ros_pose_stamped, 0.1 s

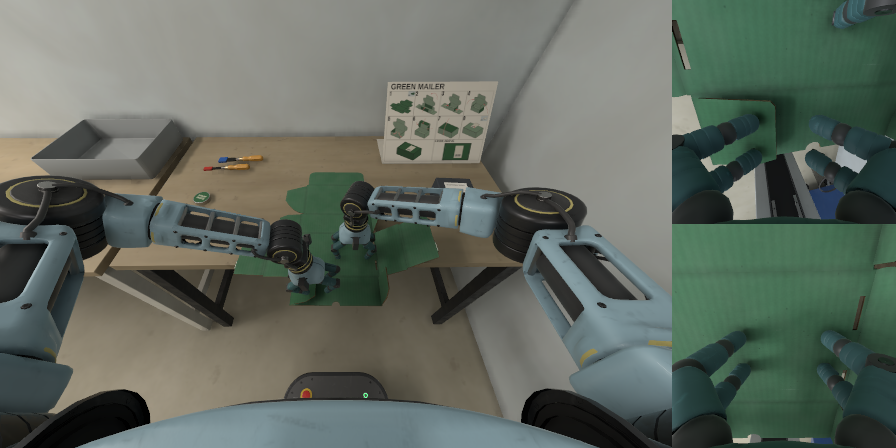R 481 -51 15, 0 0 -100, -1 -100 0, 70, tips 19 -43 129, 19 43 129, -19 43 129, -19 -43 129. L 366 45 23, -1 -24 -97, -1 -97 24, 40, tips 19 28 112, 19 -28 112, -19 -28 112, -19 28 112. Base. Head 0 52. Camera 126 -1 603, 62 0 -79, 0 -100 0
right_pose: {position: {x: 0.4815, y: -0.0512, z: 0.0150}, orientation: {x: -1.000, y: 0.006, z: -0.002, w: 0.002}}
right_gripper: {position: 0.0696}
right_thumb: {thumb_x: 0.0185, thumb_y: -0.0433, thumb_z: 0.1294}
right_index: {index_x: 0.0186, index_y: 0.0426, index_z: 0.1289}
right_middle: {middle_x: -0.0186, middle_y: 0.0427, middle_z: 0.1288}
right_ring: {ring_x: -0.0186, ring_y: -0.0434, ring_z: 0.1292}
left_pose: {position: {x: 0.3661, y: 0.0452, z: 0.0234}, orientation: {x: 0.993, y: -0.003, z: -0.002, w: 0.120}}
left_gripper: {position: 0.0398}
left_thumb: {thumb_x: 0.0185, thumb_y: 0.0280, thumb_z: 0.1122}
left_index: {index_x: 0.0186, index_y: -0.0280, index_z: 0.1122}
left_middle: {middle_x: -0.0186, middle_y: -0.0282, middle_z: 0.1124}
left_ring: {ring_x: -0.0186, ring_y: 0.0277, ring_z: 0.1120}
base: {forward: 0.0000, left: 0.0000, turn_left: 0.000}
head: {pan: -0.002, tilt: 0.907}

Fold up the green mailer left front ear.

right_pose: {position: {x: 0.4813, y: -0.0522, z: 0.0073}, orientation: {x: -1.000, y: 0.006, z: 0.001, w: 0.000}}
right_gripper: {position: 0.0685}
right_thumb: {thumb_x: 0.0186, thumb_y: -0.0432, thumb_z: 0.1292}
right_index: {index_x: 0.0186, index_y: 0.0417, index_z: 0.1297}
right_middle: {middle_x: -0.0186, middle_y: 0.0403, middle_z: 0.1292}
right_ring: {ring_x: -0.0186, ring_y: -0.0428, ring_z: 0.1290}
left_pose: {position: {x: 0.3671, y: 0.0430, z: 0.0206}, orientation: {x: 0.992, y: -0.003, z: -0.001, w: 0.123}}
left_gripper: {position: 0.0400}
left_thumb: {thumb_x: 0.0180, thumb_y: 0.0281, thumb_z: 0.1121}
left_index: {index_x: 0.0186, index_y: -0.0281, index_z: 0.1121}
left_middle: {middle_x: -0.0186, middle_y: -0.0281, middle_z: 0.1123}
left_ring: {ring_x: -0.0186, ring_y: 0.0271, ring_z: 0.1118}
